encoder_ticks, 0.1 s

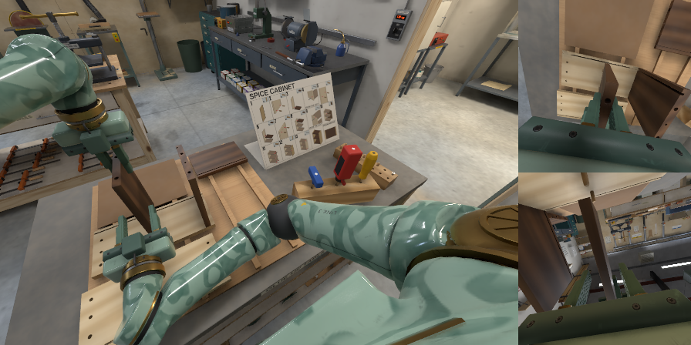R joints 55 -1 -97 96 7 -129 -43, 468 72 1043, 100 -4 -2, 4 100 0, 50. L joints 98 11 -84 63 132 -121 91, 555 67 1116, -2 0 -100, -5 -100 0, 16. Torso joints 389. Base. Head -30 45. Camera 120 -41 1429, 61 -35 -71, -50 -87 0
2675,2035,947,3144,2130,585,1555,50,3160,2177,1093,2769,3553,670,3083,16,389,0,0,2048,1706,2560

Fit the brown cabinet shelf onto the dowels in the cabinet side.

2674,2034,947,3144,2130,585,1555,50,3159,2198,1089,2811,3546,680,3104,0,389,0,0,2048,1708,2560
